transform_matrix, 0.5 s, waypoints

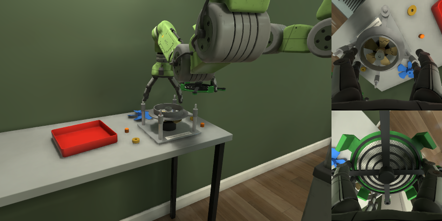R 550 -161 986, 0 0 -100, -76 -65 0, 126, tips 18 -81 142, 18 81 142, -18 81 142, -18 -82 141. L 534 49 970, 0 1 -100, 66 75 1, 126, tips 18 74 147, 18 -74 146, -18 -74 147, -18 74 147. Base. Camera -171 515 1205, 78 -53 -32, -56 -83 2
right matrix: 0.652 -0.759 0.004 0.550 -0.759 -0.652 0.003 -0.161 0.000 -0.004 -1.000 0.986; gripper: 0.126; thumb: 0.018 -0.081 0.142; index: 0.018 0.081 0.142; middle: -0.018 0.081 0.142; ring: -0.018 -0.082 0.141
left matrix: -0.752 0.659 0.000 0.534 0.659 0.752 0.007 0.049 0.004 0.006 -1.000 0.970; gripper: 0.126; thumb: 0.018 0.074 0.147; index: 0.018 -0.074 0.146; middle: -0.018 -0.074 0.147; ring: -0.018 0.074 0.147
base: 0.000 0.000 0.000

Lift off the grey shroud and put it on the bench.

right matrix: 0.651 -0.759 0.004 0.556 -0.759 -0.651 -0.002 -0.227 0.004 -0.002 -1.000 0.969; thumb: 0.018 -0.065 0.148; index: 0.019 0.055 0.151; middle: -0.017 0.058 0.150; ring: -0.018 -0.056 0.150
left matrix: -0.653 0.757 -0.002 0.531 0.757 0.653 -0.001 0.020 0.001 -0.002 -1.000 0.954
